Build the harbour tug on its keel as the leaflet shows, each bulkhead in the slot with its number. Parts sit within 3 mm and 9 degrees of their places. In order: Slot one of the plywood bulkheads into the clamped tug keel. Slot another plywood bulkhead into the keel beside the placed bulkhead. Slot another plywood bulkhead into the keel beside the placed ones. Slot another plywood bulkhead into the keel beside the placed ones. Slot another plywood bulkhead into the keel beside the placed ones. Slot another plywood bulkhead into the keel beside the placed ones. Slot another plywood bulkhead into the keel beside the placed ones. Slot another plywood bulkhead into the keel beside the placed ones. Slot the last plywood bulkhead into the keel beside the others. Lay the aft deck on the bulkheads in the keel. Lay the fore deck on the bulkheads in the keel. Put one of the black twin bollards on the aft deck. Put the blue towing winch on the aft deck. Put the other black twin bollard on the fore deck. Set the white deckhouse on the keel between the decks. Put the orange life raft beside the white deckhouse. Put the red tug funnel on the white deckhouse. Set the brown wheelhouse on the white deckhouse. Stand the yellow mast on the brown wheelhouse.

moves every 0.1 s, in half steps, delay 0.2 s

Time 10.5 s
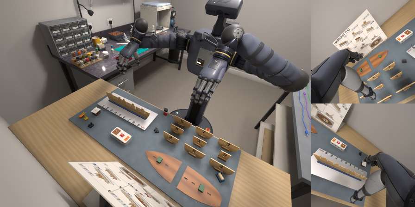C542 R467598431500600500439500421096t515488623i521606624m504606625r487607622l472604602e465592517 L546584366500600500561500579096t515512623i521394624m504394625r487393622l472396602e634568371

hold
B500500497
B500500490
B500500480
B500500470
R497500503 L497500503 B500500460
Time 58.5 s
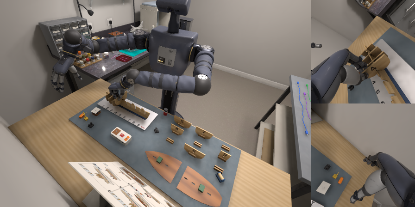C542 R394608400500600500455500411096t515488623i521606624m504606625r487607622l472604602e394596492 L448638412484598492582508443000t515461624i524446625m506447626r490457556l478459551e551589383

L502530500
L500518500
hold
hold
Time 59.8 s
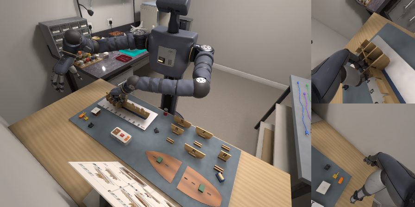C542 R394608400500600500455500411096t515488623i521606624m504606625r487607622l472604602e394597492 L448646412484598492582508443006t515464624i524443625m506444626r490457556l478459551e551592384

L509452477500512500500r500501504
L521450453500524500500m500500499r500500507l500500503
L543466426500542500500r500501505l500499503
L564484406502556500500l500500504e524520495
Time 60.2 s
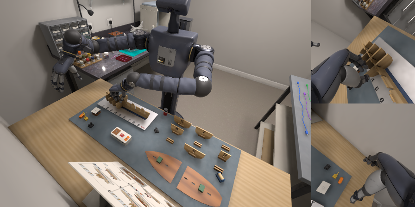C542 R394608400500600500455500411096t515488623i521606624m504606625r487607622l472604602e394596492 L450638408484598493578508439012t515467624i524440625m506439626r490459561l479461555e552590383

L583498406502564500500r500500502l500500502
L596502417502568500500l500500501
L609510436502568500500l501500501
L615512452500564500500e532502495
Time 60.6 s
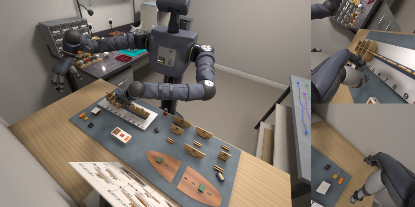C542 R394608400500600500455500411096t515488623i521606624m504606625r487607622l472604602e394596492 L465634390481598500546509412012t515467624i524440625m506439625r490460566l478461559e558594382

L622516468500562500500e543498493
L627516481500558498500e551500493
L628518496500554498500
L626518506500552498500e572506500
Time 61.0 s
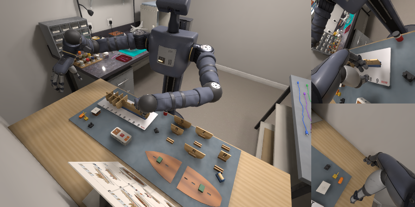C542 R394608400500600500455500411096t515488623i521606624m504606625r487607622l472604602e394596492 L490637381482598510501510401012t515467624i524440625m506439625r490460566l479461560e565596381

L626520514501548496500e578486501
L624522522501544496500e583468504
L615520526500540498500e578462507
L603520527500536498500e571472512
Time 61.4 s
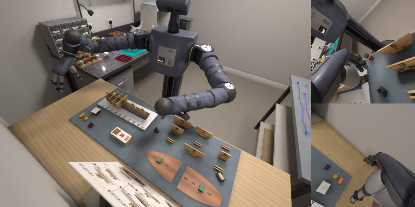C542 R394608400500600500455500411096t515488623i521606624m504606625r487607622l472604602e394596492 L517641384487598516465511407012t515467624i524440625m506439625r490460566l479461560e581596381

L575516521501526496500e551488511
L548510515501514496500e531496507
Re500504500 L523508509500506498500
hold
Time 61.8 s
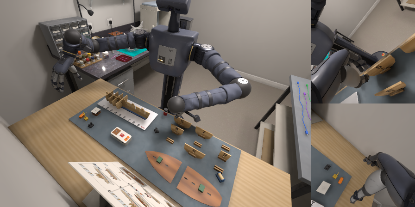C542 R395608400500600500455500411096t515488623i521606624m504606625r487607622l472604602e394596493 L537644389491598519445511417012t515467624i524440625m506439625r490460566l479461560e596590383

L500500500
hold
L500502500
L500518500500502498500
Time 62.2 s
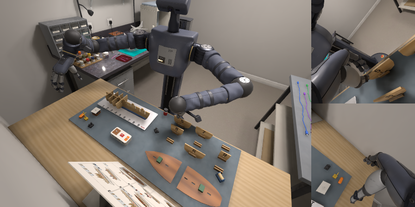C542 R394608400500600500455500411096t515488623i521606624m504606625r487607622l472604602e394596493 L538645390492598519443511418012t515467624i524440625m506439625r490460566l479461560e598589384

L500536502
L500532502
L500518502
L500508500
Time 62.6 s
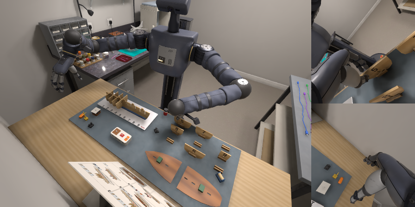C542 R394608400500600500455500411096t515488623i521606624m504606625r487607622l472604602e394596493 L538650390493598520443512419012t515467624i524440625m506439625r490460566l479461560e597591384

hold
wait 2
Lt500495500i499505500m500504500
hold
Li500505500m500504500
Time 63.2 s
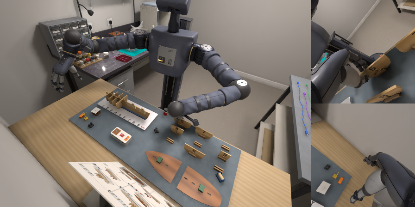C542 R394608400500600500455500411096t515488623i521606624m504606625r487607622l472604602e394596493 L538651390493598520443512419012t515467624i524440625m506439625r490460566l479461560e597592384

Lt500496500i500505500m500505500
Lt500496500i500505500
Lt500499500i500504500m500505500
Lt500496499i499502499m500501499
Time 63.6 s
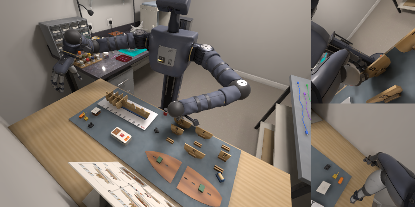C542 R394608400500600500455500411096t515488623i521606624m504606625r487607622l472604602e394596493 L538651390493598520443512419003t515462624i524445626m506444625r490460566l479461560e597592384

Lt501491497i499504498m500502498r500500498l500500498
Lt502484494i498506497m499504497r500500497
Li498507497m499505497l501500497
L500490500i498508497m499507497r500500497l501500497
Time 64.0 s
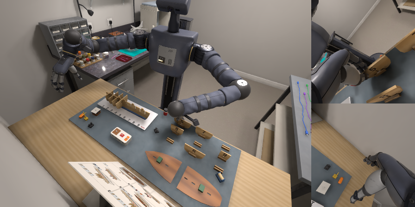C542 R394608400500600500455500411096t515488623i521606624m504606625r487607622l472604602e394596493 L538651390493598520443512419001t515462625i524446626m506446625r490460566l479461559e597592384

L500472500r500500497
L489448493500496500500r500500497l500500498
Re500502500 L469428483500490500500m500506497r500500497l500500498e477456493
Re500502498 L442428467500484500500e449450489
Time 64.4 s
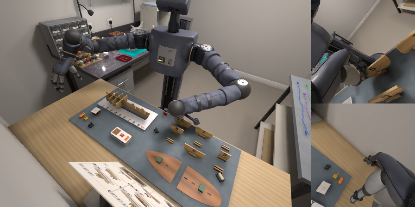C542 R394608400500600500455500411096t515488623i521606624m504606625r487607622l472604602e394596493 L538647389493598520443512419000t515460624i524446626m506446625r490460562l479461556e597590384

L414440452500476500500r500500497l500499498e427464488
Re500498502 L398454444500470500500
L390462443500468500500
L387468446498464500500r500499498l500499498
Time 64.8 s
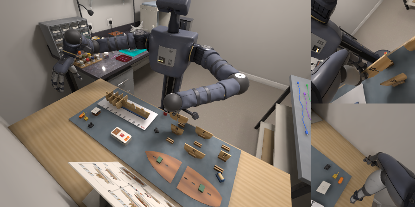C542 R394608400500600500455500411096t515488623i521606624m504606625r487607622l472604602e394597492 L524633381490598519456512411000t515461624i524447626m506446625r491460559l479460553e582582381

L383476453498460500500
L380478461498456502500
L376484470498452502500t501486495r499498499l500499499
L374488486498444502500
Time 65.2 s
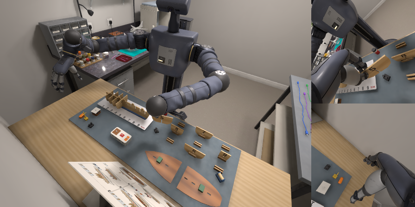C542 R394608400500600500455500411096t515488623i521606624m504606625r487607622l472604602e394596493 L502627370487598516478513403000t515461624i524447626m506446625r491459557l478459551e564581381

L375490509500436502500
L388494532498434502500
L414500556498438502500e540492486
L433504571500440502500e557488482
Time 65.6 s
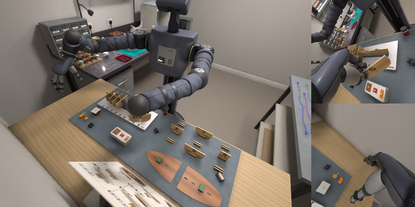C542 R394608400500600500455500411096t515488623i521606624m504606625r487607622l472604602e394596493 L475624367481598509519512403000t515461624i524447626m506446625r490458556l478458551e545582385

L451508590500444502500e561480485
L466512605500446502500e560472489
L481518613500450502500e548462494
L493520613501456504500e528440504
